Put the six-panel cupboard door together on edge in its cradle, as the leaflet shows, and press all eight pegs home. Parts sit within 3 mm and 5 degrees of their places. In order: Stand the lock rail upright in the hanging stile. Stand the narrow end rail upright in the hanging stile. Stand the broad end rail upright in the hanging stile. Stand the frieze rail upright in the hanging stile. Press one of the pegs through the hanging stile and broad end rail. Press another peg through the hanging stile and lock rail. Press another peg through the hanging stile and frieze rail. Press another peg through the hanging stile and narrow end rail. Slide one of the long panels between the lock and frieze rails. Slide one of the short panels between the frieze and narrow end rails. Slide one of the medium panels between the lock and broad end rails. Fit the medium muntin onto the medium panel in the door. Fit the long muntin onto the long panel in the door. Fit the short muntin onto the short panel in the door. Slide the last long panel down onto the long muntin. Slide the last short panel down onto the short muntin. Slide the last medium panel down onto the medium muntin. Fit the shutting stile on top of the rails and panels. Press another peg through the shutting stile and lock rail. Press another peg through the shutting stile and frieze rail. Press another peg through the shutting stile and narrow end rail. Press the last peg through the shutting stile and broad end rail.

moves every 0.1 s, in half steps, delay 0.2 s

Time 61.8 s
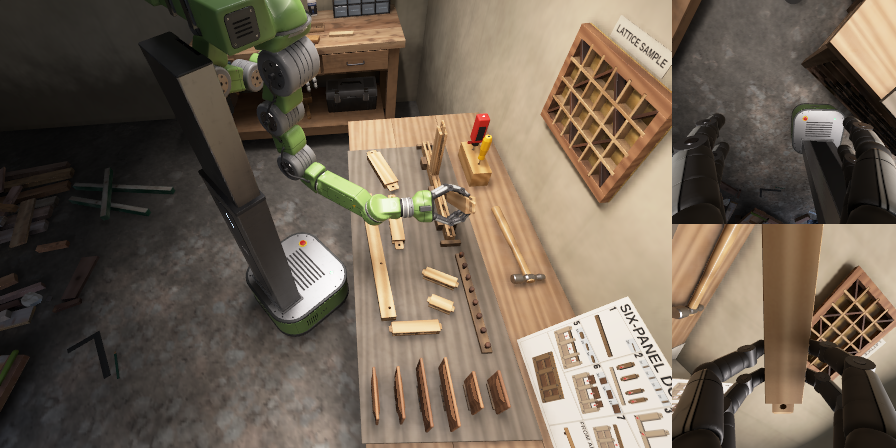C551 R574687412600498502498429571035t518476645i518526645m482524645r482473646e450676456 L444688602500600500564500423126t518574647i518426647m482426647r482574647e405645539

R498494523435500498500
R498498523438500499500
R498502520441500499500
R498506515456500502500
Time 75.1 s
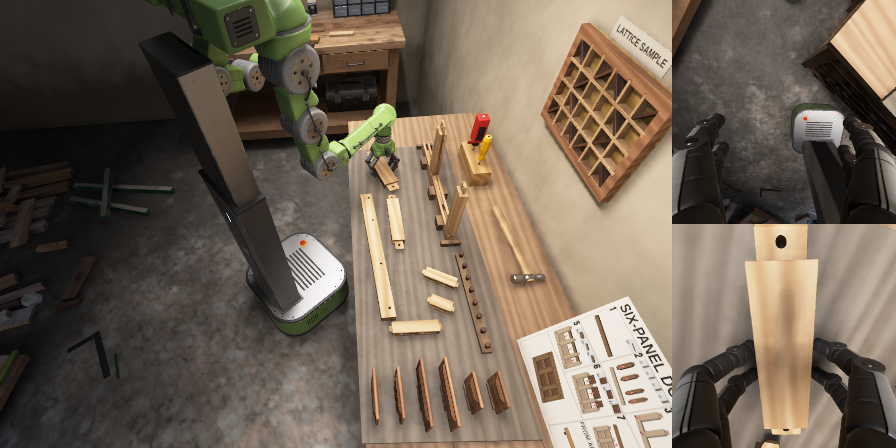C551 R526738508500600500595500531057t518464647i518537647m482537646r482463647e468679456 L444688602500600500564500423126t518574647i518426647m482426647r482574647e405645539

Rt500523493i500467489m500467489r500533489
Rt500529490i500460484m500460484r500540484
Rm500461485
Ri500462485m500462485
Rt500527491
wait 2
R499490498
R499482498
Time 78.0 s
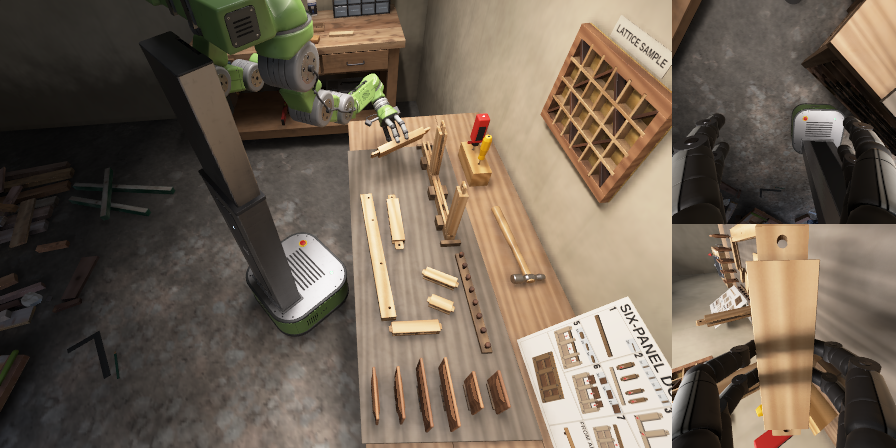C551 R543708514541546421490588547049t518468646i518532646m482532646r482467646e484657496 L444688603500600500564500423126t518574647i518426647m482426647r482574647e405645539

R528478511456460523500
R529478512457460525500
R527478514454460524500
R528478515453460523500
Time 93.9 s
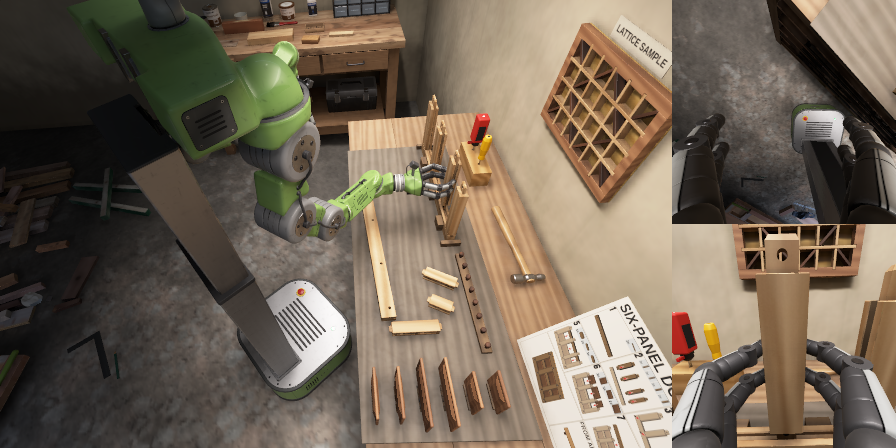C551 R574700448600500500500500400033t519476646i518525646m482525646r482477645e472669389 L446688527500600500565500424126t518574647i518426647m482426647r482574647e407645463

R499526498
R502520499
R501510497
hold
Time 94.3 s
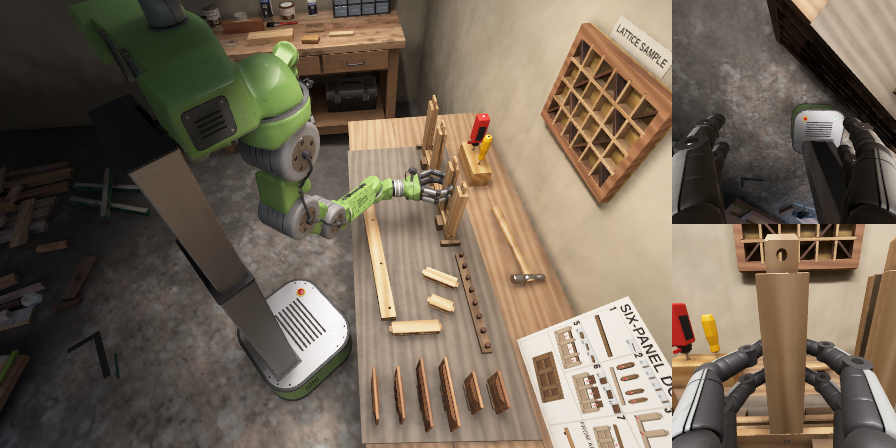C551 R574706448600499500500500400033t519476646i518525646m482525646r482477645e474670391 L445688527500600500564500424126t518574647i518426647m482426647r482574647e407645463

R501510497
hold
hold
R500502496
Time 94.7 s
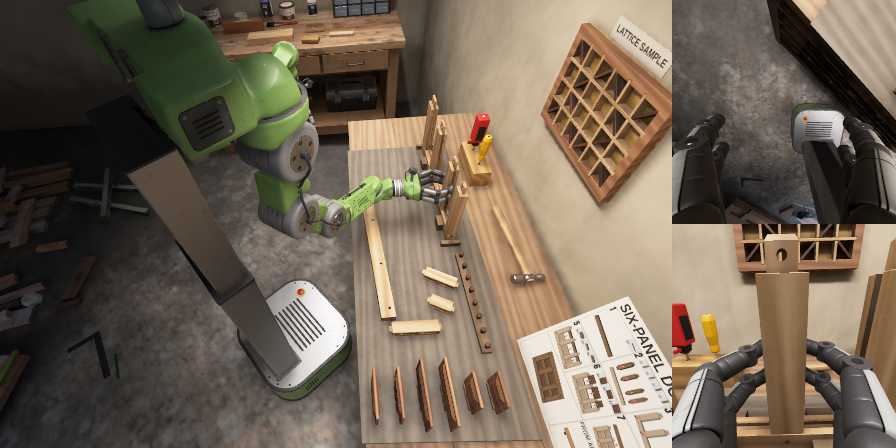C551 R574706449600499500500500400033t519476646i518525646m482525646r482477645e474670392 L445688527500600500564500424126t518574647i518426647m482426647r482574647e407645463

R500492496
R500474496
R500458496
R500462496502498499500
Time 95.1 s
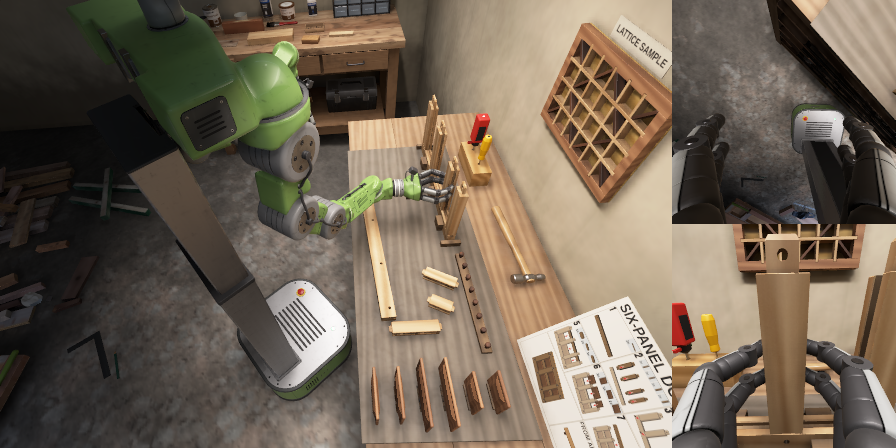C551 R574706448600500500500500400033t519476646i518525646m482525646r482477645e474670391 L445688527500600500565500424126t518574647i518426647m482426647r482574647e407646463

R500472496
R498484497500500500500
R499496498
hold
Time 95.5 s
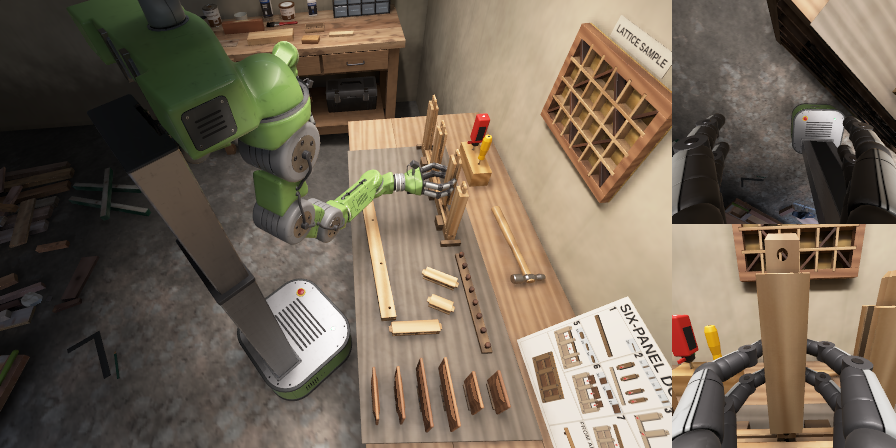C551 R574698448600500501501501400033t519476646i518525646m482525646r482477645e472669388 L445688527500600500565500424126t518574647i518426647m482426647r482574647e407645463

hold
hold
hold
hold
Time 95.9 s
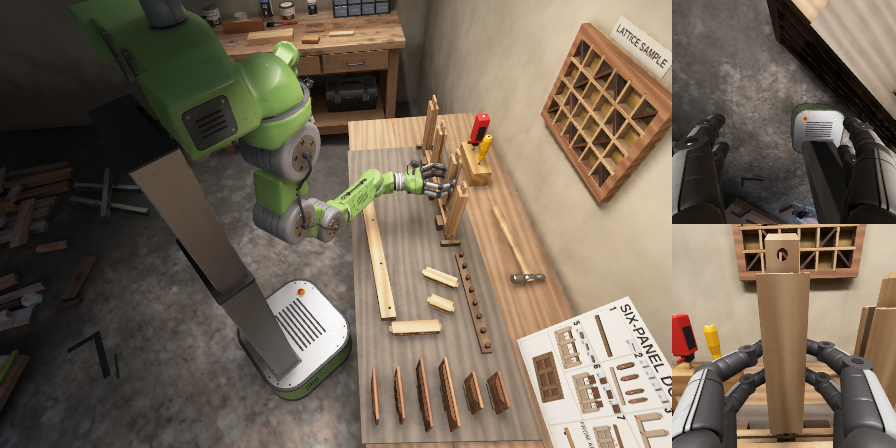C551 R574699448600501501501500400033t519476646i518525646m482525646r482477645e472669388 L446688527500600500564500424126t518574647i518426647m482426647r482574647e407645463

hold
R498496501500506500500
R499496503500512500500
R498504501500510500500
R497514499
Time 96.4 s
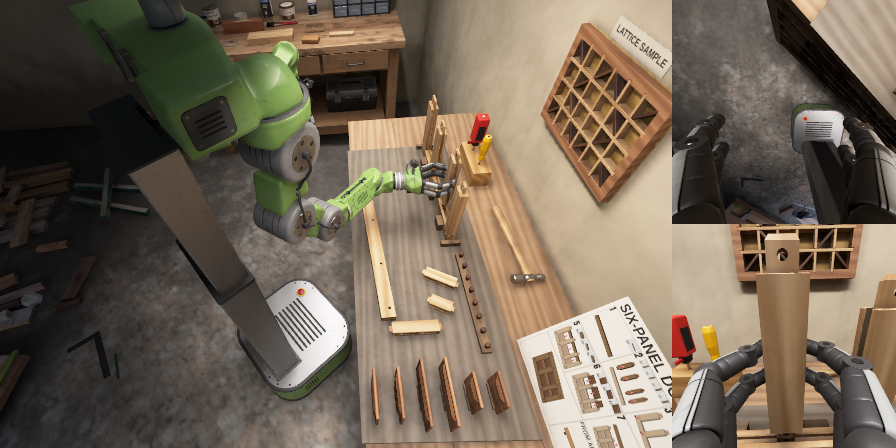C551 R574698448600500498498500400033t519476646i518525646m482525646r482477645e472669388 L445688527500600500565500424126t518574647i518426647m482426647r482574647e407645463

R497524499
R499528498
R497536495
R499544494i500463482r500535483
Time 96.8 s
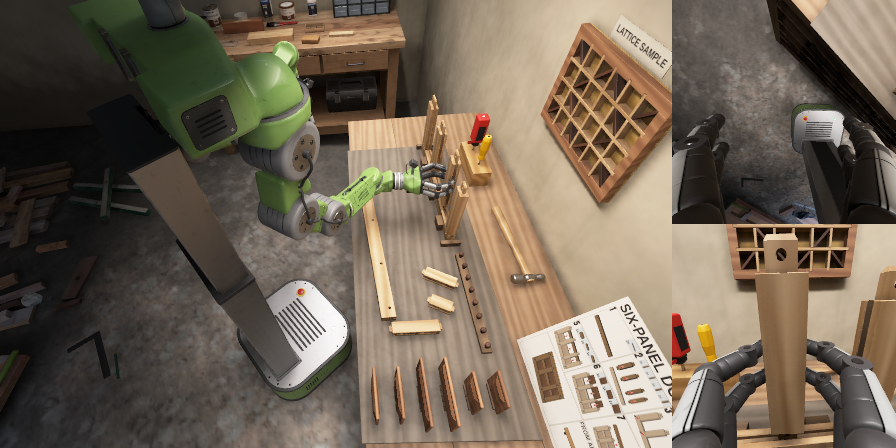C551 R574700449600499495495500400033t519476646i518525646m482525646r482477645e474669392 L445688527500600500564500424126t518574647i518426647m482426647r482574647e407645463

R502532496499502503500
hold
hold
hold
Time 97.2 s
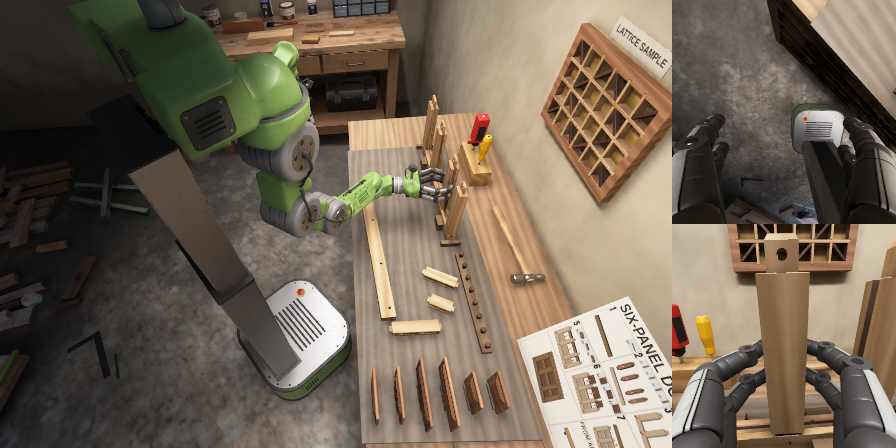C551 R574705449600500495495500400032t519477645i518525646m482525646r482477645e475670394 L446688527500600500565500424126t518574647i518426647m482426647r482574647e407645463

hold
R499498498500500500500
hold
hold
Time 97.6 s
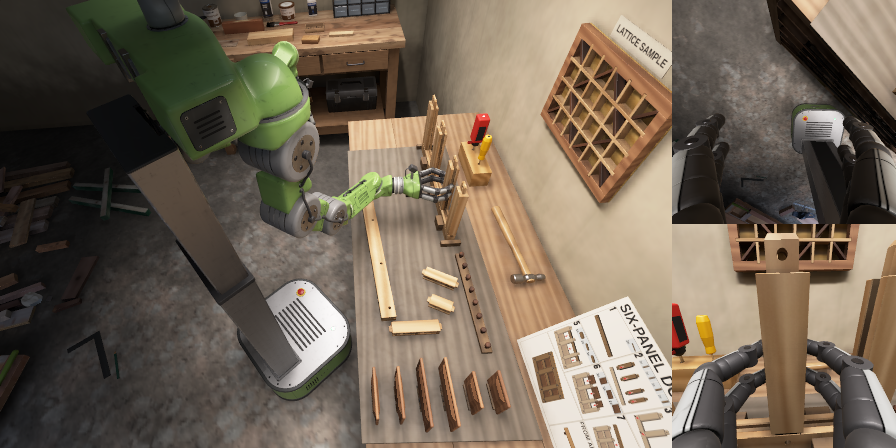C551 R574705449600501496496500400032t519477645i518525646m482525646r482477645e475670393 L445688527500600500565500424126t518574647i518426647m482426647r482574647e407645463

hold
Rt500520492i500469487m500469487r500529488
Rt500508498i500487497m500487497r500512497
Rt500499500i500500501m500500501r500500501
Rt500499500i500501500m500501500r500499500
Rt500499500i500501500m500501500r500499500
Rt500498500i500501499m500501499r500499499
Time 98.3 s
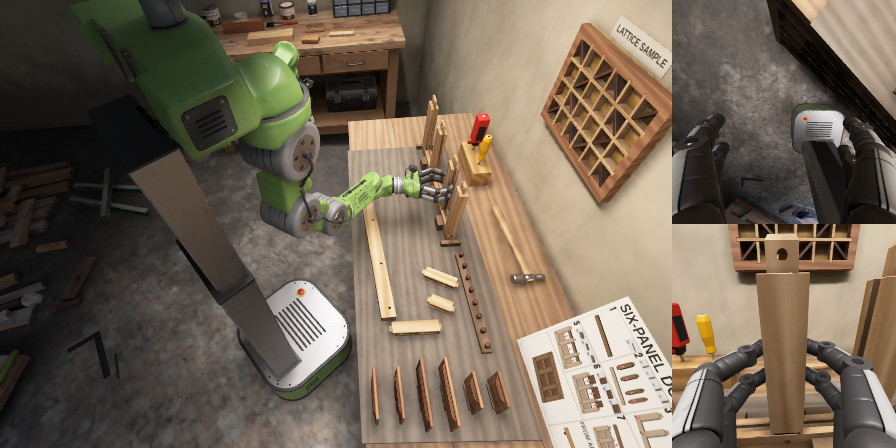C551 R574705449600501496496499400036t519475646i518527647m482527647r482476646e475670393 L445688527500600500565500424126t518574647i518426647m482426647r482574647e407645463

Rt500495500i500504499m500504499r500495500
Rt500493500i500506499m500506499r500492500
Ri500506500r500492501
R499500498t500497501i500503501r500496501
Rm500501501
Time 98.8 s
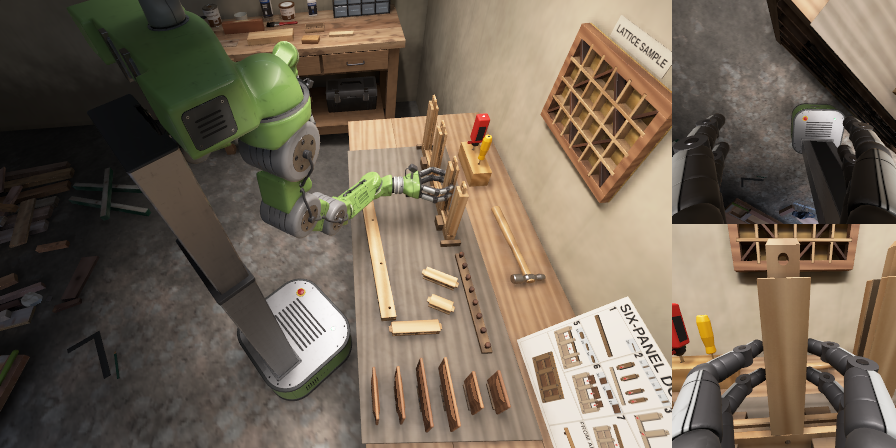C551 R574705449600501496496500400045t519470646i518531646m482531646r482471645e475670393 L445688527500600500565500424126t518574647i518426647m482426647r482574647e407645463

hold
Ri500499500
Rm500499500
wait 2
R491502496
R477504493500502500500
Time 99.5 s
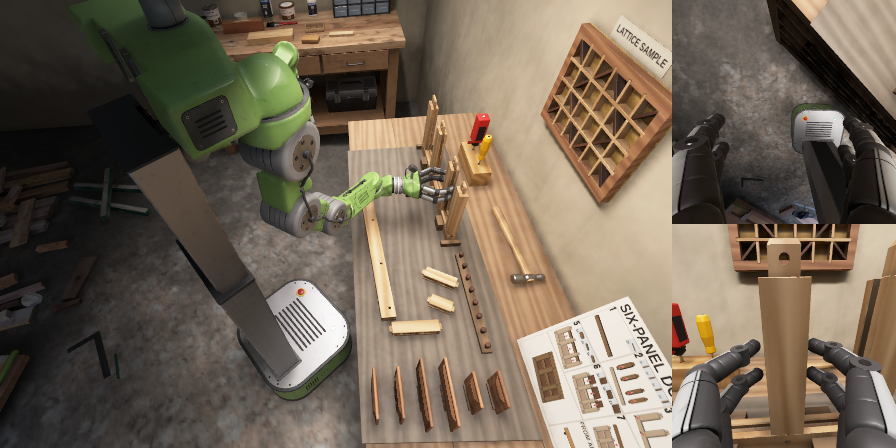C551 R574705449600501495495500400051t519466647i518534647m482534647r482467646e475670393 L445688527500600500565500424126t518574647i518426647m482426647r482574647e407645463

R461504482
R450504470t500503500i500498500m500498500r500502500
R452510443t500508500i500492500m500492500r500508500
R464518416t500513500i500488500m500488500r500512500
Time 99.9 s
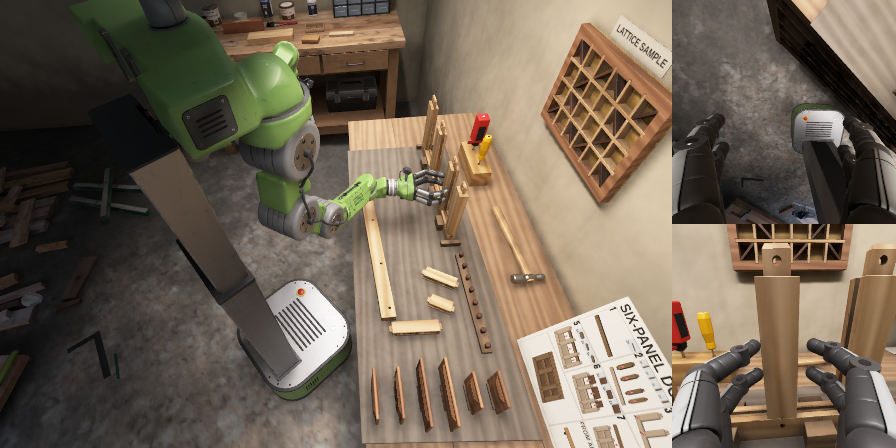C551 R567707446600501495495499400051t519467647i518533647m482534647r482467646e472670391 L446688527500600500565500424126t518574647i518426647m482426647r482574647e407645463

R482528396t500512500i500488500m500488500r500512500
R497532386501502502500t500504499i500494499m500495499r500505499
R507536387501506509500t500512495i500482494m500482494r500517494
R515536389502512518500t500502500i500497500m500497500r500503500
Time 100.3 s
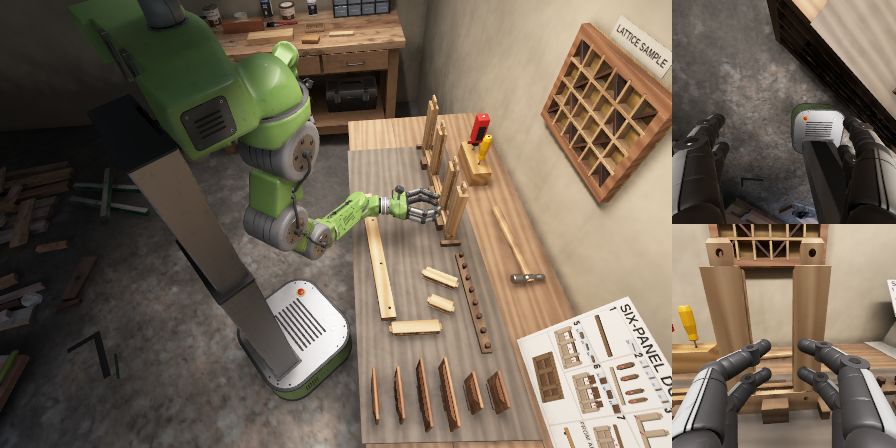C551 R561711427600502495495499400026t519480647i518522647m482522647r482478646e464672376 L445688527500600500565500424126t518574647i518426647m482426647r482574647e407645463

R528534395505516530500t500508498i500490497m500490497r500510497
R542532405506518539500t500496502i500506503m500505503r500495503
R558526435504510540500
R569520466503500536500
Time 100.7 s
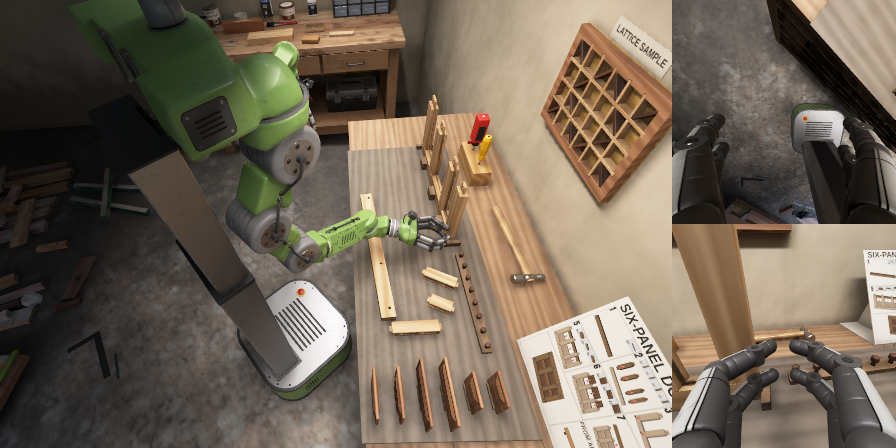C551 R566720403597520486486500401010t519486645i518513644m482513644r482487644e456670367 L446688527500600500565500424126t518574647i518426647m482426647r482574647e407645463

R561510492504496526500t500498501
R545504507504494514500
R521502508501494506500m500501500
R506498501
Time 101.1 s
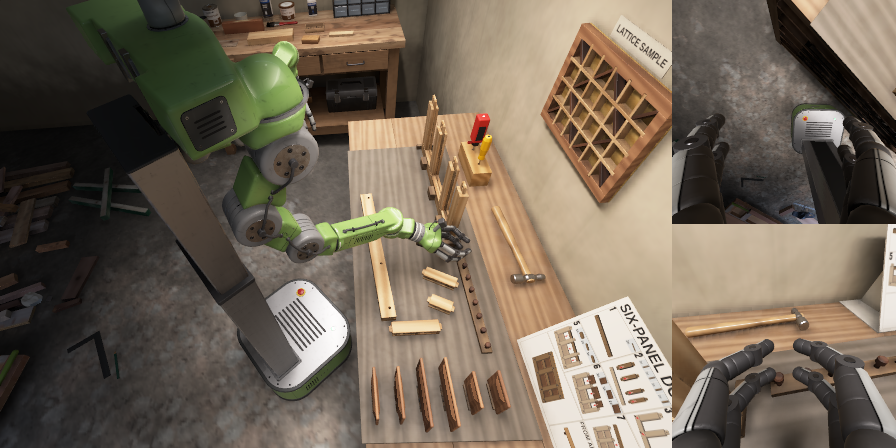C551 R580724398590541487486500401021t519482646i518518647m482518647r482482646e460667372 L446688527500600500565500424126t518574647i518426647m482426647r482574647e407645463

hold
hold
hold
hold
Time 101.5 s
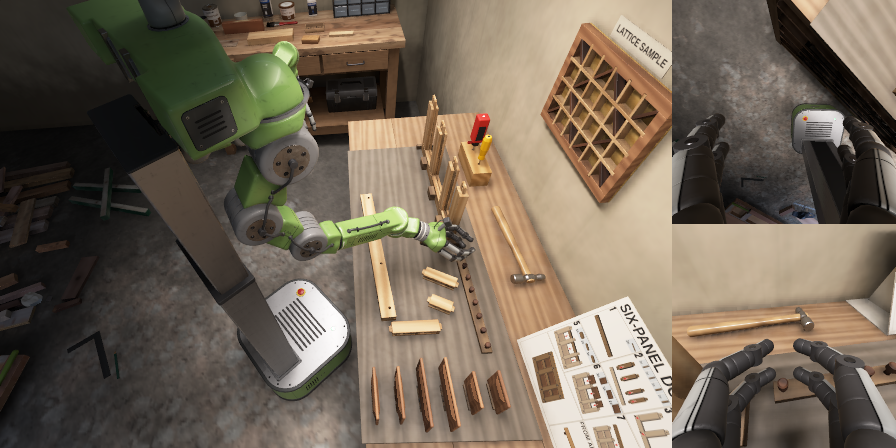C551 R581725398590542488488500401021t519481647i518518647m482518647r482482646e462666373 L445688527500600500564500424126t518574647i518426647m482426647r482574647e407645463

R500500500
R500500500
hold
R497500499
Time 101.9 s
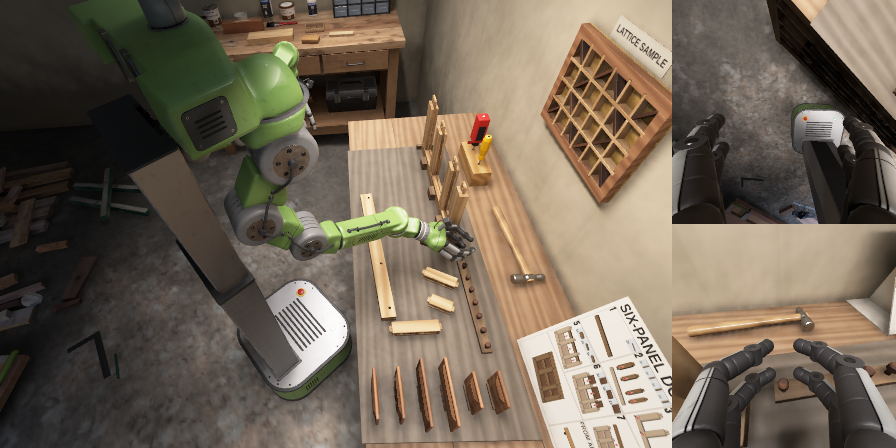C551 R581725398590542488488500401021t519481647i518518647m482518647r482482646e463666373 L446688527500600500565500424126t518574647i518426647m482426647r482574647e407645463

hold
hold
R498510501
R497522502500498500500
R497524499
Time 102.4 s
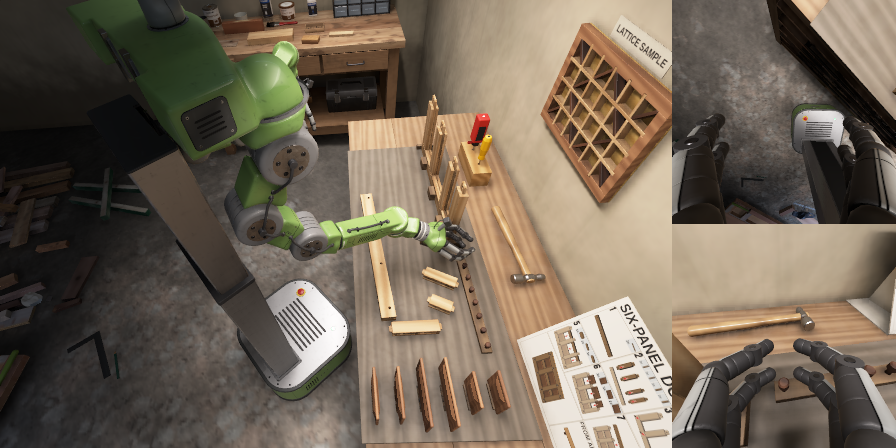C551 R581725399590542489488500401021t519481647i518518647m482518647r482482646e463666373 L445688527500600500565500424126t518574647i518426647m482426647r482574647e407645463

R499518498
R499510498
hold
hold
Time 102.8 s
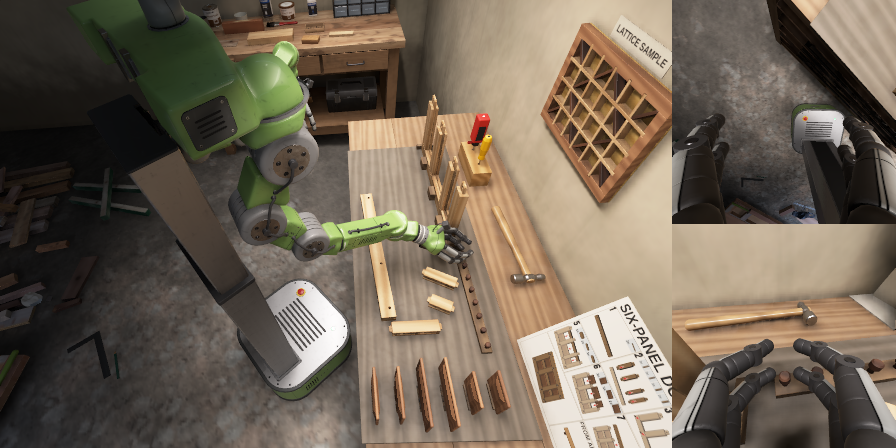C551 R581730399590542489488499401021t519481647i518518647m482518647r482482646e464668374 L446688527500600500565500424126t518574647i518426647m482426647r482574647e407645463

Rt500503500i500497500m500497500r500502500
Rt500505500i500495500m500495500r500505500
Rt500505500i500495500m500495500
Rt500505500i500494500m500495500r500505500
Rt500505500i500494500m500494500r500505500
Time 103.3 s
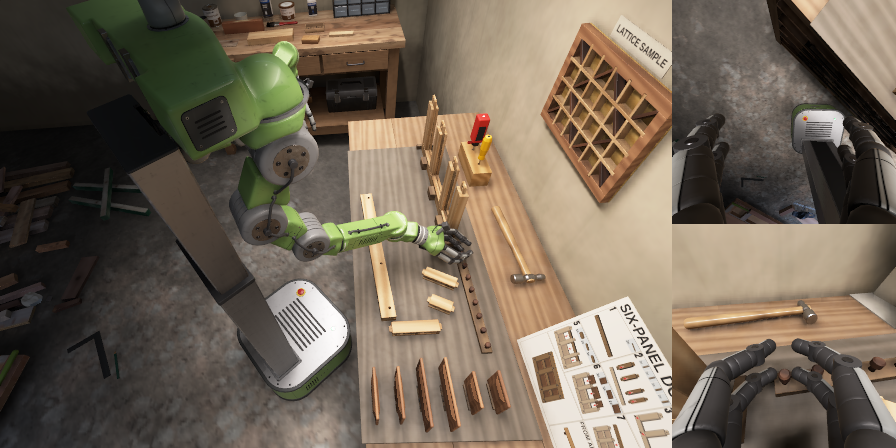C551 R581730399590542489488499401014t519485647i518515647m482515647r482485647e464668374 L446688527500600500565500424126t518574647i518426647m482426647r482574647e407645463

Rt500505500i500494500m500499500r500500499
Rt500505500i500494500m500500499r500500499
Rt500505500i500494500
Rt500501499i500497498m500494498r500504499
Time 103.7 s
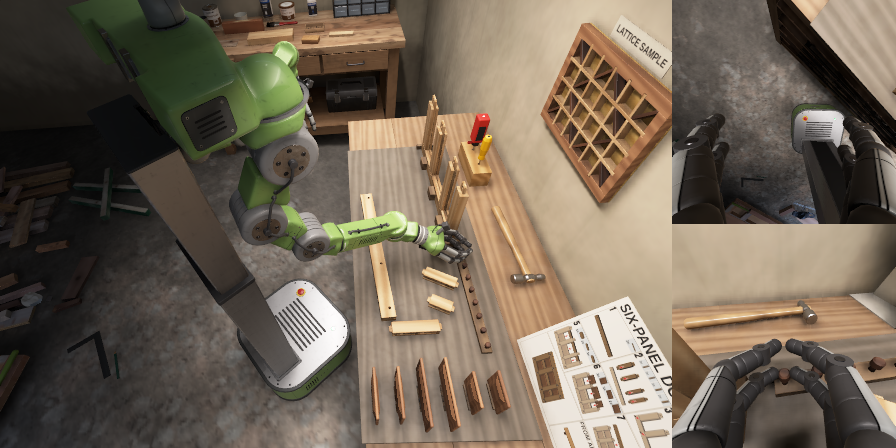C551 R581730399590542489488499401002t519491647i518509647m482514648r482486647e464668374 L446688527500600500565500424126t518574647i518426647m482426647r482574647e407645463

Rt500505497i500492495m500487496r500511497
Rt500509494i500485491m500481492r500517493
Rt500512494i500482491m500478490r500521491
Ri500483491
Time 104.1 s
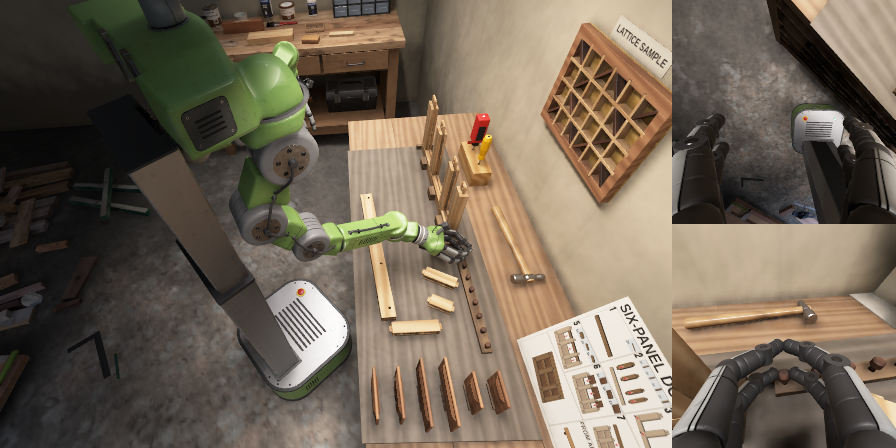C551 R581730399590542489488499401000t519493646i518506646m482512647r482486647e464668374 L446688527500600500565500424126t518574647i518426647m482426647r482574647e407645463

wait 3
R497498499
hold
hold
R499498498
